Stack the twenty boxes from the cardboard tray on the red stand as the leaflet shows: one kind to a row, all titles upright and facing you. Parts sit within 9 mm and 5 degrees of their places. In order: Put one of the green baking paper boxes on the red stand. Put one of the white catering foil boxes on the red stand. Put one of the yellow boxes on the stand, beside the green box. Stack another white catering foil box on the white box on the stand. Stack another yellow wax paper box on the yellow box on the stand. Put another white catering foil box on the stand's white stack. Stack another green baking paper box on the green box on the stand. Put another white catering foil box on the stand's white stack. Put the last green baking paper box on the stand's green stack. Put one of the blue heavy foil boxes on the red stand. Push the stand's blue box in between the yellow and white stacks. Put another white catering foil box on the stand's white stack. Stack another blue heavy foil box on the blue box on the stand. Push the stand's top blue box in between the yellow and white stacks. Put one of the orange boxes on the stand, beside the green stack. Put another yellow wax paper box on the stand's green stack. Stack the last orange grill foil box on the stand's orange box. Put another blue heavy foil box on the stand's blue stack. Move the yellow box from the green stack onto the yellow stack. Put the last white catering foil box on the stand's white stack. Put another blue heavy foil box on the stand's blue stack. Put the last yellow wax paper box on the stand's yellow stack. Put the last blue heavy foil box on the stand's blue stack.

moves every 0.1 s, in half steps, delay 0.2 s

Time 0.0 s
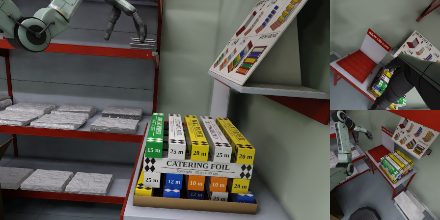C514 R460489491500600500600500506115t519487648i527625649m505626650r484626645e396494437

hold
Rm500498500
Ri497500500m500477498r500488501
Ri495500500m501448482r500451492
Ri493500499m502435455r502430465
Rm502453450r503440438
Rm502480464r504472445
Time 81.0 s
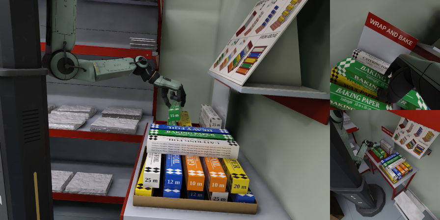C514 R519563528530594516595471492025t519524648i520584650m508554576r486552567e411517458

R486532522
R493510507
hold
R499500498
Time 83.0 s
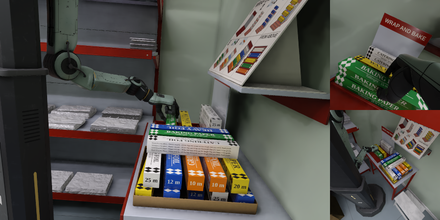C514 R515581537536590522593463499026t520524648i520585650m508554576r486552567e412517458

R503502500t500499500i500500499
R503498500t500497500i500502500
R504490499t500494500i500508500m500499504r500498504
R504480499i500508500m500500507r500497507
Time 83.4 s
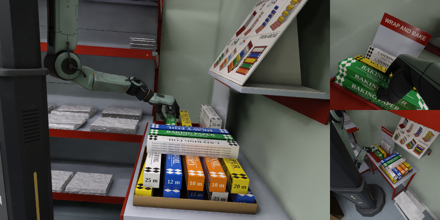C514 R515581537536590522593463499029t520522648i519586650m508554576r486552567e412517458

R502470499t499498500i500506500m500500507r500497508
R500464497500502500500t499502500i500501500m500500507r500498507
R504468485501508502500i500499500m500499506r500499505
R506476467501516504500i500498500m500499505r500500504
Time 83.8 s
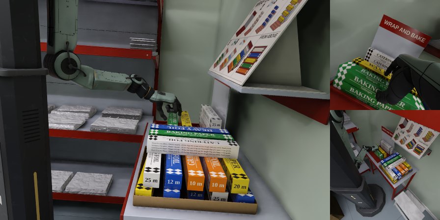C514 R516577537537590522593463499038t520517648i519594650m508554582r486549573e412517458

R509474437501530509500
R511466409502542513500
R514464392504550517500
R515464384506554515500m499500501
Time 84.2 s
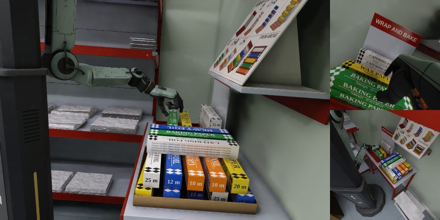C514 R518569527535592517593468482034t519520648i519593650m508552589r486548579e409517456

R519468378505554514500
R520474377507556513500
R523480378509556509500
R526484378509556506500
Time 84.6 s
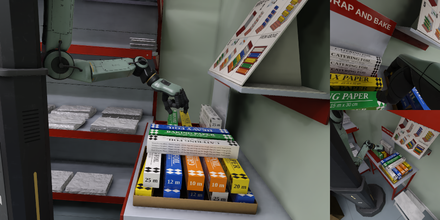C514 R520563504530595511584479450034t519520648i519593650m508552589r486548579e407516457

R526490375510556503500
R526496375510556497500
R525504377511556495500
R522508376511556492500
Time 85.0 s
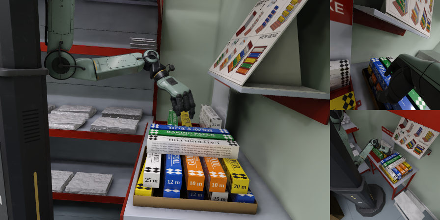C514 R526559477529596507557489419034t519520648i519593650m507552590r486548579e410517461

R515514376510554490500
R506518380509550489500
R494516406506540491500
R486510436504526495500
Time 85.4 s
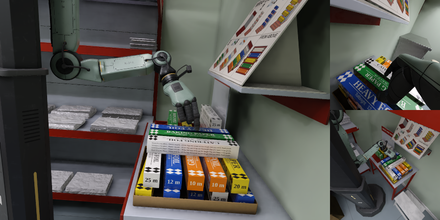C514 R531561450536593505520497402034t519520648i519593650m507552590r486548579e415517464

R488504467500514497500
hold
hold
hold
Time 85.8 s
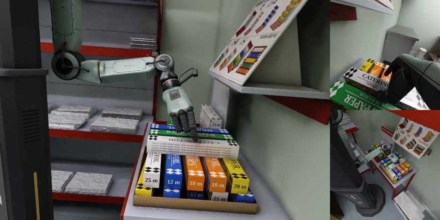C514 R529563434541591501499501400034t519520648i519593650m507552590r486548579e416517464

R502502499
R500504500
R497516500i500499500
R496528498498500501500
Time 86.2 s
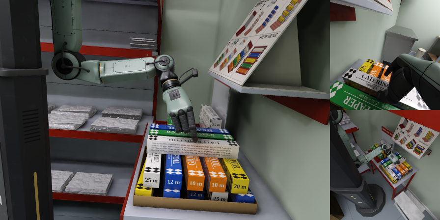C514 R529564434541591500499501400034t519520648i519593650m507552590r486548579e416517464

R497526492
R499518488
R498514487
R499514488
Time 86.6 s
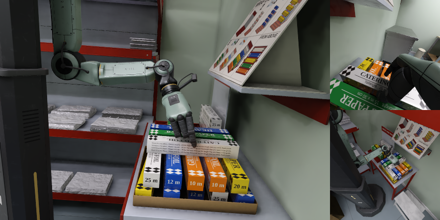C514 R528568433540592499499500400034t520519648i520593650m507552590r486548579e416517464

R500508493t500502500
hold
Rt500503500
hold
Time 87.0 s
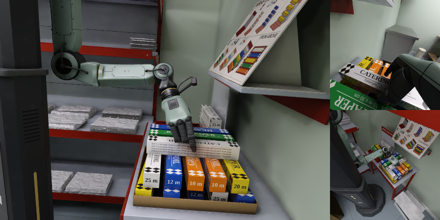C514 R528571431540592500499500400035t520518648i520592650m507552590r486548579e416517464

Rt500501500i500498500
R501500504i500495500
R501500509t500499500
R500500507i500495500
Rt500499500i500495500
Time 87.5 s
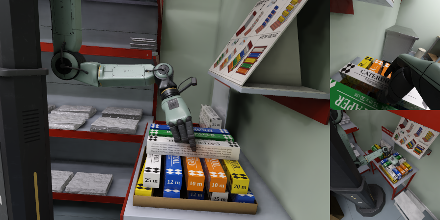C514 R528571432540592499499500400033t520519649i520590650m507552590r486548579e416517464

Ri500495500
Ri500495500
Rt500502500i500498499
Rt500508499i500493498m500500498r500500499
Rt500514498i501488497m501500496r500500496
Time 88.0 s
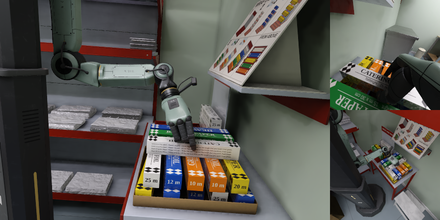C514 R528571432540592499499500400030t520519649i520585650m507552590r486548579e416517464

R500494500t501516498i502484497
R501472502m500500496r500500496
R502448503t501516498i502484497m500500496r500500497
R502426513m500500496r500500497
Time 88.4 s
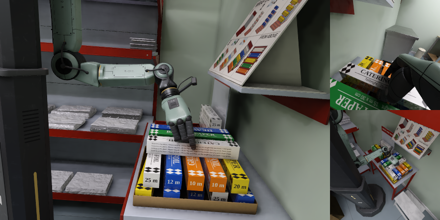C514 R528570432540592499499500400025t519523648i520583650m508552586r486548576e416517464

R498416528499496498500m500500496r500501497
R492420550497486500500t502516497m500500496r500501497
R486428569496472501500
R484438590493462500500i502483496m500500497r500501497
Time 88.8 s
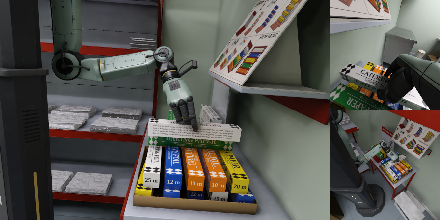C514 R528552439541591500503499400025t519523649i520583650m508553580r486549571e415517464

R484452608492454499500
R492466619492448496500m500501498r500501498
R501480622492444496500
R513490621492444496500m500501499r500501499
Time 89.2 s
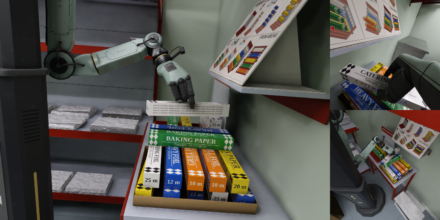C514 R525541462541591507535492407025t519523649i520583650m508553577r486550569e408517462

R524498620494444495500
R536506619495444493500
R547512617495442493500
R555514611497444492500
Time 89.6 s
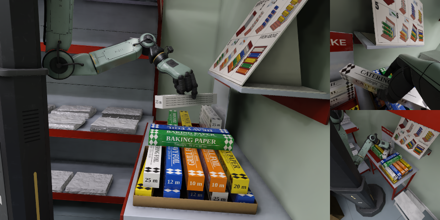C514 R530540488539591517569484429026t519523649i520583650m508554576r486551568e409517460

R563516605499446491500
R569520600499448491500
R573522598499450491500
R573524598500452490500
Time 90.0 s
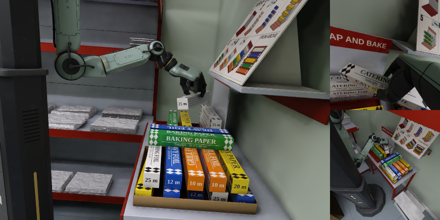C514 R543544512533590529590478463026t519523649i520582650m508554576r486551568e419517465

R567522594500456490500
R547516577501466492500
R526510557503476493500
R510504532502488496500
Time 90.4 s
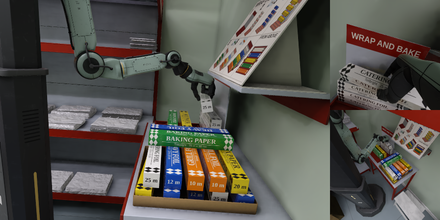C514 R556549531528589537596473491026t519523649i520582650m508554576r486551568e431516471

hold
hold
hold
R500500497503498490500
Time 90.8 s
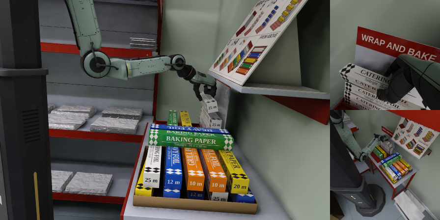C514 R558550537527588539596471498026t519523649i520582650m508554576r486551568e436515473

R502504496504496482500
R508514497502498486500
R516522498
R514524500
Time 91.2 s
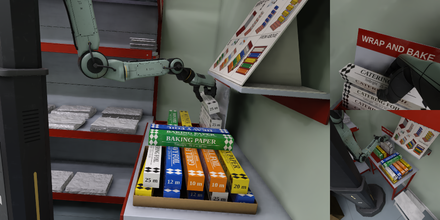C514 R558551536533585541593464499026t519523649i520582650m508554576r486551568e434516472

R504522499
R500510500
hold
R497498500
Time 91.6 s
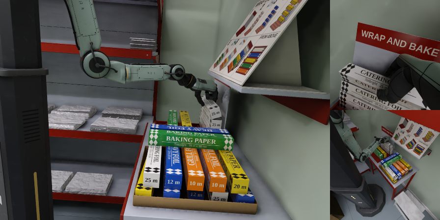C514 R561556537534584541593463499026t519523649i520582650m508554576r486551568e436515473

hold
R500500500t502513498i502488497
R500500500t501504499i501496499
R500502500t500499500i500501500
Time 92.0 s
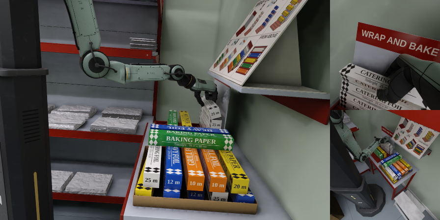C514 R561556537534584541593463499026t519523649i520582650m508554576r486551568e436515473

hold
Rt500499500
Ri500501500
R500498500t500497500i500502500
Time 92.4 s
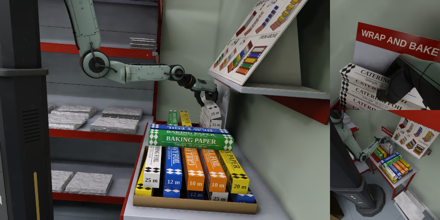C514 R561556537534584541593463499029t520521649i520585650m508554576r486551568e436515473

R502490499t500494500i500508500m500499504r500499503
R503480500t500496500i500509499m500499508r500498507
R502472499t500499500i500508499m500498509r500497508
R497472495498498501500t500502500i500502500m500500507r500498508
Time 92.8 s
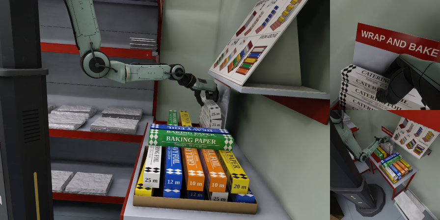C514 R561554536534584541593463499036t520517649i520592650m508553580r486550571e436515473

R482482481496492501500t500503500m500500505
R467494467492484503500m500501504r500500503
R456504453492480506500i500499500
R456506445489476505500i500499500r500500501
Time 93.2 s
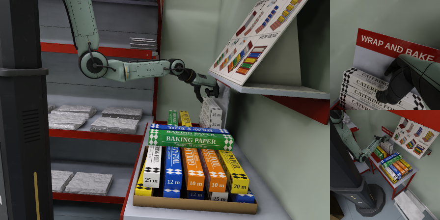C514 R557551532531586540593464506035t520519649i520594650m508552588r486548579e433516471

R457510437486474505500
R461510432486472505500
R462512426485468506500
R461514417485464506500
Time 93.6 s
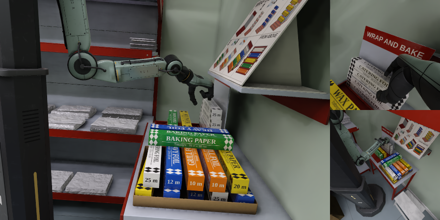C514 R547552519521591537591468527034t520520649i520593650m508553589r486548579e426517466

R462512409483462504500
R465512402481460501500
R468512397480456500500
R470514393479452498500
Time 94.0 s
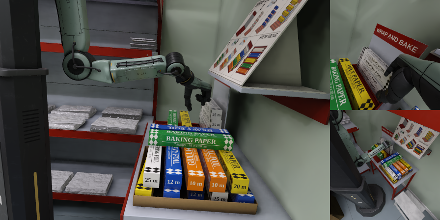C514 R539555502511595531582474551034t520520649i520593650m508553589r486548579e425517465

R474512391479452495500
R478510390481452491500
R480510394482450488500
R484510398482450486500
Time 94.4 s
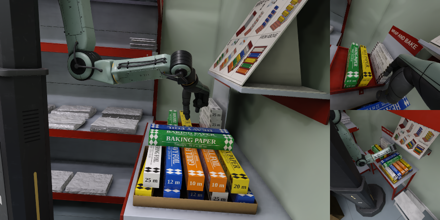C514 R533558478507598520557480580034t520520649i520593650m508553589r486548579e431516461

R488510408483450483500
R492512417484452482500
R494516440488460484500
R497518465492470489500
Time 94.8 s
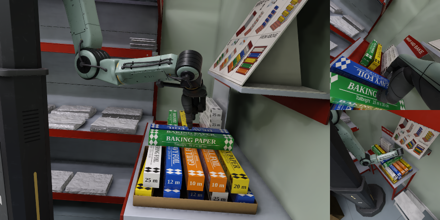C514 R530560455517598512516485598034t520520649i520593650m508553589r486548579e442513453

R498514484494484495500
hold
hold
hold
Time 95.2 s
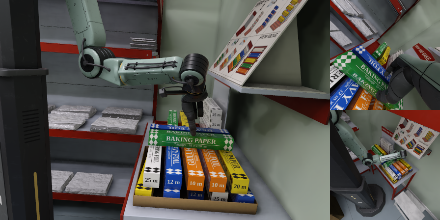C514 R530563450522597511501488599034t520520649i520593650m508553589r486548579e445512451

R498514501498500501500
R496528501
R496528501498500501500
R499520496
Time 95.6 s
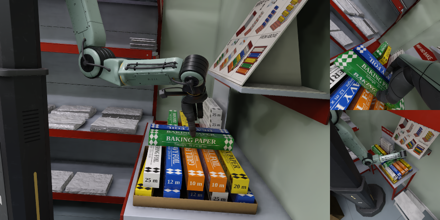C514 R529566450521597510501489599034t520520649i520593650m508553589r486548579e445513451

R500516493
R499512491
R497514490i500499500
R499512488
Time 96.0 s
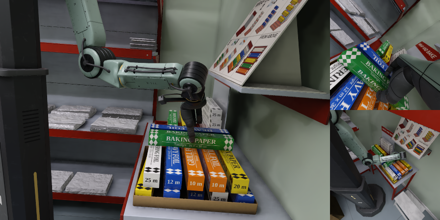C514 R529569449521597510501489599034t520520649i519594650m508553589r486548579e445512450

Ri500497500
hold
Ri500497500
hold
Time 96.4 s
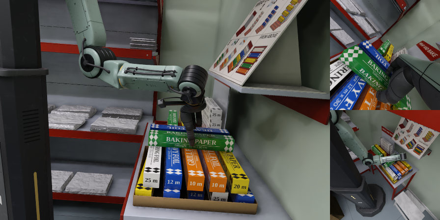C514 R529571447521597510501490599034t519520649i519593650m508553589r486548579e445512450

Rt500501500i500499500
R501500504t500504500
R501500509
R500500507t500504500
Rt500504500
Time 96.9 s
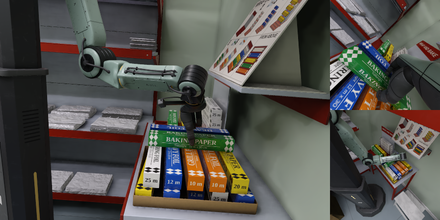C514 R529571448521597510501490599031t520522649i519592650m508553589r486548579e445512450

hold
Rt500503500
Rt500501500i501496500
Rt500506499i501491499m500500498r500501498
Rt501512498i502486498m500499496r500500496
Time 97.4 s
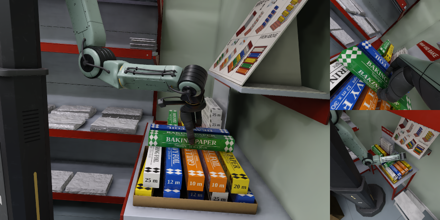C514 R529571448521597510501490599028t520525649i519592650m508553589r486548579e445512450

R501496502t501515497i502486497
R501474502t501517496i502485497m500500496r500500497
R501450502500502500500m500500496r500500497
R500436507500506503500m500500496r500500497
